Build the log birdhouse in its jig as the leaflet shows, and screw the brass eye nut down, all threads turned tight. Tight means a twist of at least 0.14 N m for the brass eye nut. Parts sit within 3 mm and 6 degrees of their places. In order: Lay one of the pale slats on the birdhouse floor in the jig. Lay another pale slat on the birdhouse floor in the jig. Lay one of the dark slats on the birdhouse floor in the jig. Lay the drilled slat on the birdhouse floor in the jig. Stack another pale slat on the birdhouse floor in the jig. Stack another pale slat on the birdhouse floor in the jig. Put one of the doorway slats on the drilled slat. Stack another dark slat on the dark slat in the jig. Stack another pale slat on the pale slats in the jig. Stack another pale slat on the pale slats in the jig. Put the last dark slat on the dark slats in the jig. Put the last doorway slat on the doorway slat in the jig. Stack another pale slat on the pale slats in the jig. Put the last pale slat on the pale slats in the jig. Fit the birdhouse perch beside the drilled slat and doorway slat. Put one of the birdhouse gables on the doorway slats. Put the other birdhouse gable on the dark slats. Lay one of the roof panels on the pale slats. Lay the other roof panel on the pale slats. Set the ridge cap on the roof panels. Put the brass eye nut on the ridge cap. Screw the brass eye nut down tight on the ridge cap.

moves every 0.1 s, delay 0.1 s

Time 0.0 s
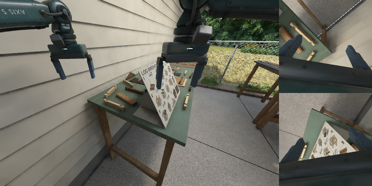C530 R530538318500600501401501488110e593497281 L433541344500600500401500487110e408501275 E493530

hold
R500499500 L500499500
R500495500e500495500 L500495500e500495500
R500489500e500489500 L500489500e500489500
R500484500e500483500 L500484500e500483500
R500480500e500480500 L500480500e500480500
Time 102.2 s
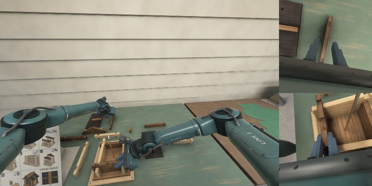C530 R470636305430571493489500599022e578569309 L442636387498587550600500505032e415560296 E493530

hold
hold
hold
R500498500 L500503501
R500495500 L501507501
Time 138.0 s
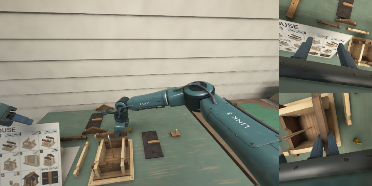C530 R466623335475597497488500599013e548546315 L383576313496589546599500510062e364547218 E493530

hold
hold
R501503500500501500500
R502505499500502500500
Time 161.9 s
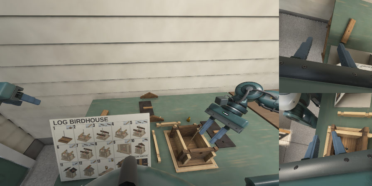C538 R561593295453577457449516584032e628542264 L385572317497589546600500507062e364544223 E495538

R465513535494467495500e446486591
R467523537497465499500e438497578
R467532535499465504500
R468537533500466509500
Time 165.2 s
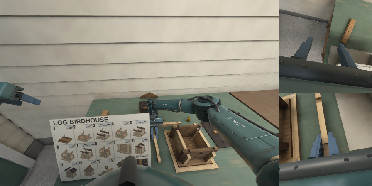C538 R523647317506571430400500491014e564571309 L385573317497589546600500507062e364544223 E495538

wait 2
R500496500499500500500
R501491500
R504481500
R509470499
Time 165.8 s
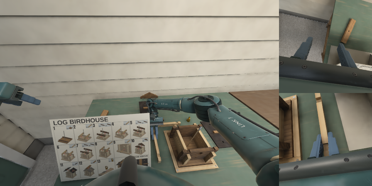C538 R523646317506570429400500491014e565570310 L385573317497589546600500507062e364544223 E495538

R516458499
R522451498e534467499
R527448498e534465497
R531449497
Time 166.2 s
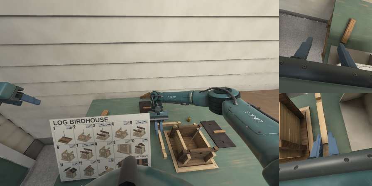C538 R529630317506571430400500491014e576560310 L385573317497589546600499507062e364544223 E495538

R536460496
R539475496
R536491496500499500500
R529502497
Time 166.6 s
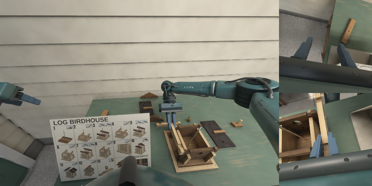C538 R544613315506571430400500492014e592549305 L385573317497589546600499507062e364544223 E495538

R518508498
R508508499
R502505500
hold
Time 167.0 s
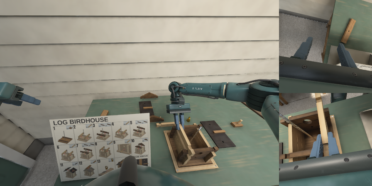C538 R552615314506571430400500491014e597549302 L385573317497589546600500507062e364544223 E495538

R500500500
hold
hold
R501502501
R502505501
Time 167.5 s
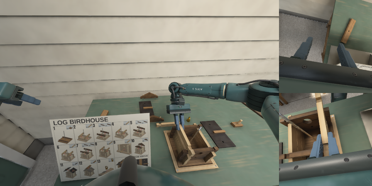C538 R552615314506571430400500491014e597550302 L385573317497589546600500507062e364544223 E495538

R502507500
R501507500
hold
hold
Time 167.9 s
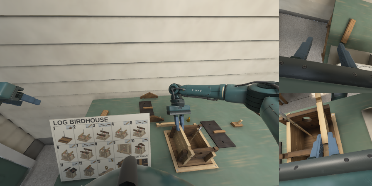C538 R553618314506571430400500491014e597551302 L385573317497589546600500507062e364544223 E495538

R500500500
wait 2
R500503500
R500505499
R500505499
R500503499
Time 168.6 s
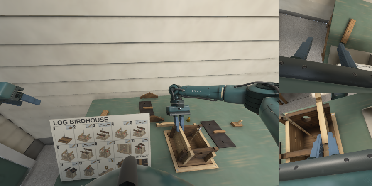C538 R553619314506571430400500491014e596552302 L385573317497589546600500507062e364544223 E495538

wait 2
R500501500
R500500500501500500500
hold
R500500501
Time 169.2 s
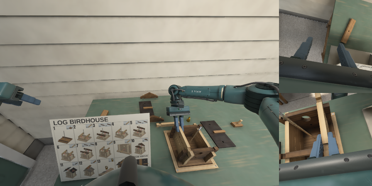C538 R553619314507571430400500491014e597552302 L385573317497589546600500507062e364544223 E495538

R500501501
R500502500499500500500
R500502500
hold
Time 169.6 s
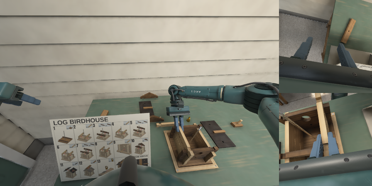C538 R553619314507570429400500491014e596552303 L385573317497589546600500507062e364544223 E495538

hold
R500502500
R500504499
R501505499
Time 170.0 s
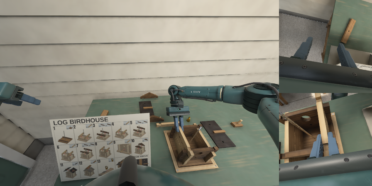C538 R553620314507570429400500491014e596552303 L385573317497589546600500507062e364544223 E495538

R501504499
R501503499
hold
hold
R500499499503500501500e502494500
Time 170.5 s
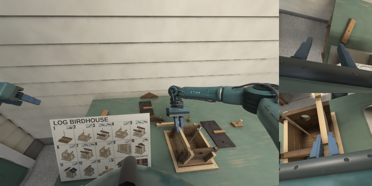C538 R553621314507570429400500491014e596553303 L385573317497589546600499507062e364544223 E495538

R500497499505500501500
R500497500504500501500
hold
R499501500
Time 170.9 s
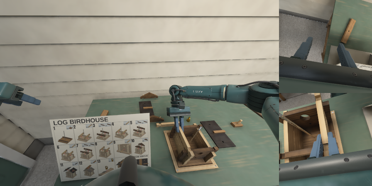C538 R553620314506574433400499491013e598550302 L385573317497589546600500507062e364544223 E495538

R499502500
hold
R500502500
hold
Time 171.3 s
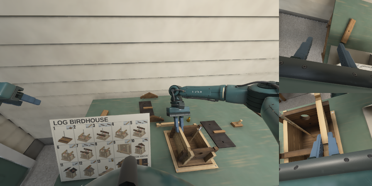C538 R553620314506573432400499490014e597551302 L385573317497589546600500507062e364544223 E495538

hold
R500500500502500500500
R500500501502501500500
hold
R500501502
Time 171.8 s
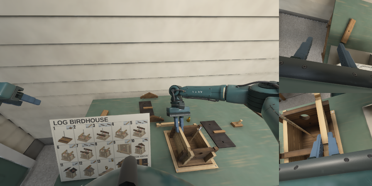C538 R553620314506574433400500491013e598550302 L385573317497589546600500507062e364544223 E495538

R500501503
hold
R500501501501500500500
R500501501
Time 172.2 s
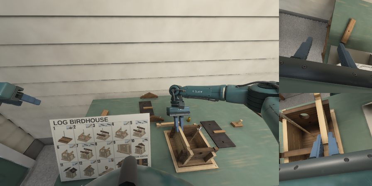C538 R553620315505574433400499491013e597551302 L385573317497589546600500507062e364544223 E495538

hold
hold
R500502499
R501503497
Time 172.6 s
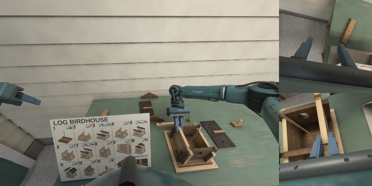C538 R553621315505575434400499492013e597551302 L385573317497589546600500507062e364544223 E495538

R501503496
R501503497
hold
hold
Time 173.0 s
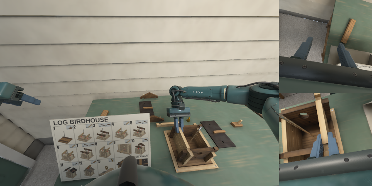C538 R553621314505575435400500491013e598551301 L385573317497589546600500507062e364544223 E495538

R500500500500500500500
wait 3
R500500500500500500519
hold
hold
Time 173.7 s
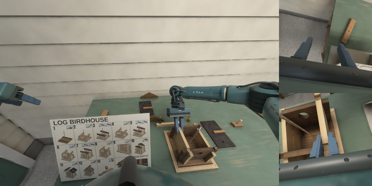C538 R553621314505576435400500492019e598551301 L385573317497589546600500507062e364544223 E495538

hold
hold
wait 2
R500498500
R500495500
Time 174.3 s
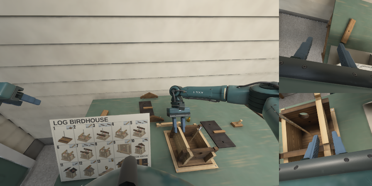C538 R553621314505576435400500491032e598551301 L385573317497589546600500507062e364544223 E495538

R500490500
R500486500500501500500
R500482502500504500500
R499480505501508500500
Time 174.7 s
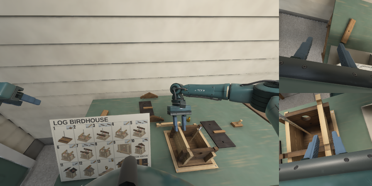C538 R553617314505576435400500493032e599549301 L385573317497589546600500507062e364544223 E495538

R497481508501514500500
R496484512502521499500
R496488516503529499500
R496492519504534499500e517494487
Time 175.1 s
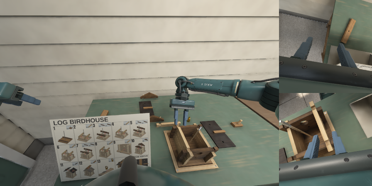C538 R552609319486578439403500523032e605546297 L385573317497589546600499507062e364544223 E495538

R495496521504536498500
R495500522504537497500
R496505522504537497500
R497511522503537497500
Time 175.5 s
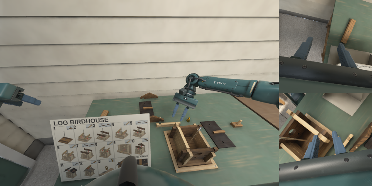C538 R550608327462581456424500565032e610545292 L385573317497589546600499507062e364544223 E495538

R498520522503536496500
R498529521502534496500e507505492
R499537518501530497500e502506498
R500539515501525497500
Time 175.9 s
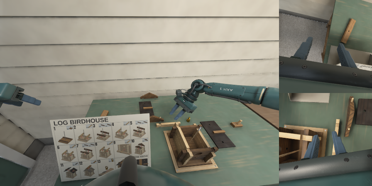C538 R549620337450585484470501596032e614547287 L385573317497589546600500507062e364544223 E495538

R500536512501518497500
R500528507501512498500
R500518504501506499500
R500510502501503500500
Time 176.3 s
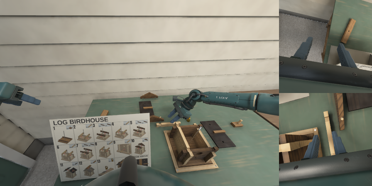C538 R549632341450587494490500599032e613551288 L385573317497589546600500507062e364544223 E495538

hold
hold
hold
R501504501
R501510502
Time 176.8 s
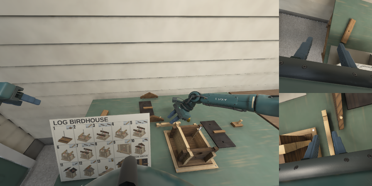C538 R549633341450586496491500600032e613552289 L385573317497589546600500507062e364544223 E495538

R501518503
R501523504
R501526503
R500525501
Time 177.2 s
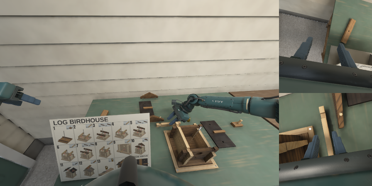C538 R549640342450586495491500600032e611555290 L385573317497589546600500507062e364544223 E495538

R500519500
R500511500
R500505500
hold
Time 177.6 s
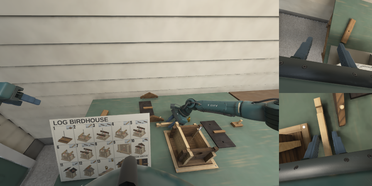C538 R549648343450586495491500600032e608560291 L385573317497589546600500507062e364544223 E495538

hold
hold
R500500500500500500468
hold
hold
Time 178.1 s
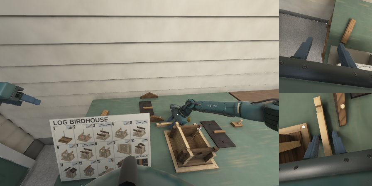C538 R549648343450586495491500600030e608560291 L385573317497589546600500507062e364544223 E495538

hold
hold
hold
R500498500
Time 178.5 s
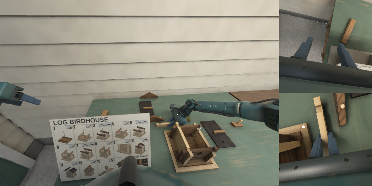C538 R549648343450586495491500600013e608560291 L385573317497589546600500507062e364544223 E495538

R500494500
R501485499500498500500
R503474497500496500500
R505460495500492500500e511480492
